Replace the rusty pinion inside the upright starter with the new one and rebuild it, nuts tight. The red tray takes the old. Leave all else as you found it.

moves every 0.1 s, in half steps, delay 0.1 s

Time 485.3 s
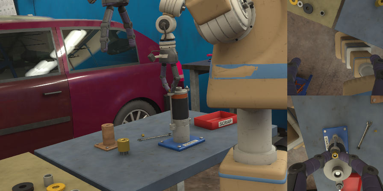C511 R521559577500600501459500591013t500485646i500515646e556456606 L484510482500600500543500590126t500575646i500426647e504437428

R503496499499604502500i500501500
R502496501500608500500
R503496499500608500500
R503498499500608500500e498508506
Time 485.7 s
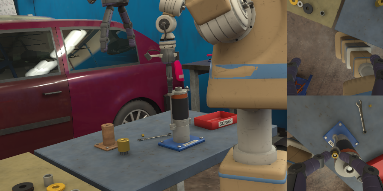C511 R521559577501600500526500597014t500484646i500515646e556459609 L484510482500600500543500590126t500575646i500426647e504437428

R504498499500610500500
R504498499500610500500
R503498499500610500500
R503496499500608500500
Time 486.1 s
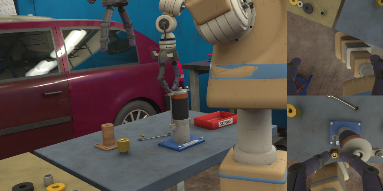C511 R522559577500600500592500539015t500484646i500515646e556462611 L484510482500600500543500590126t500575646i500426647e504438428

R503496499500608500500e497508503
R503498499500610500500
R503498499500610500500
R503498499500610500500
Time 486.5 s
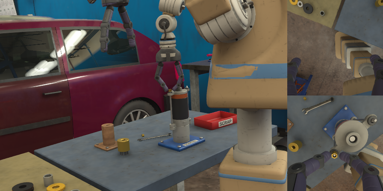C511 R522559577500600499592500461015t500484646i500515646e556464613 L484510482500600500543500590126t500575646i500426647e504437428

R502498501500610500500e496508501
R502498501500608500500
R503496499500608500500
R503498499500608500500
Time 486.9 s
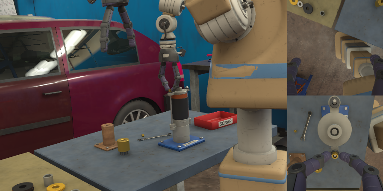C511 R522559577499600500535500406015t500484646i500515646e555466614 L484510482500600500543500590126t500575646i500426647e504437428

R502498501501608498500
R503498499500610500500e496508501
R503498499500606500500
R503496499500608500500
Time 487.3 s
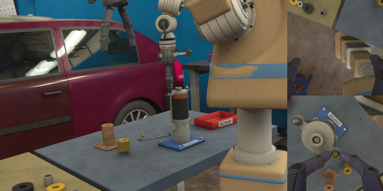C511 R522559577500600500466500406015t500484646i500515646e554468614 L484510482500600500543500590126t500575646i500426647e504437428

R502498501500610500500e499508504
R500500500500610500500e499494496
R503498499500608500500
R503498499500600500500e499502502
